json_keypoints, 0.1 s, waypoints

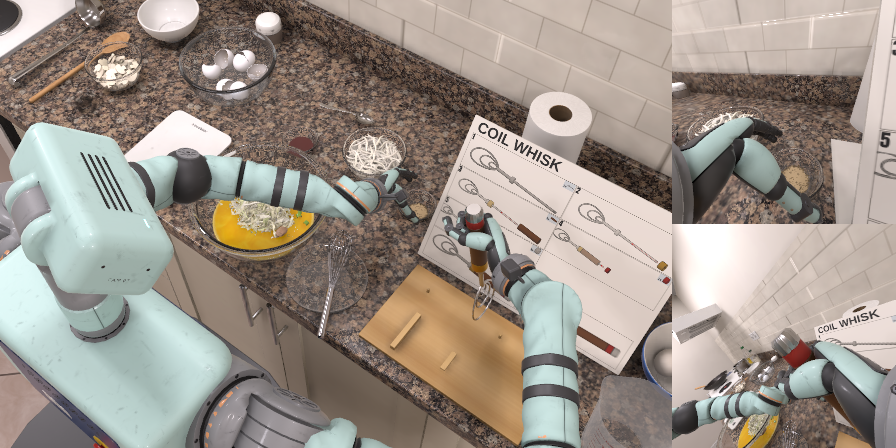R 445 -203 302, -30 94 -17, 95 30 0, 0, tips 17 50 94, 19 32 59, 5 31 55. L 631 -45 56, 41 -53 -74, -79 -62 0, 81, tips 13 14 101, 18 -93 102, 3 -94 103. Base. Camera -139 -480 1197, 45 37 -81, 61 -79 -2
{"right": {"points": [481.1, -315.6, 322.1, 435.9, -205.9, 301.6, 454.9, -199.9, 301.7], "thumb": [17.3, 50.0, 94.0], "index": [18.8, 32.5, 58.8], "middle": [4.9, 31.0, 55.3]}, "left": {"points": [581.5, 17.8, 145.1, 591.5, -76.4, 56.0, 670.7, -14.5, 56.1], "thumb": [12.7, 14.4, 101.4], "index": [18.0, -93.2, 102.2], "middle": [3.4, -93.6, 103.0]}, "base": [0.0, 0.0, 0.000]}

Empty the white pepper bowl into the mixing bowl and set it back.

{"right": {"points": [481.0, -315.3, 322.9, 435.8, -205.7, 301.8, 454.9, -199.7, 301.8], "thumb": [20.6, 61.2, 87.0], "index": [18.4, 32.1, 55.1], "middle": [5.2, 34.6, 50.4]}, "left": {"points": [583.4, 14.7, 125.2, 593.5, -79.7, 36.3, 672.7, -17.8, 36.4], "thumb": [12.8, 14.5, 101.4], "index": [17.9, -92.7, 102.0], "middle": [3.3, -93.4, 102.8]}, "base": [0.0, 0.2, 0.000]}
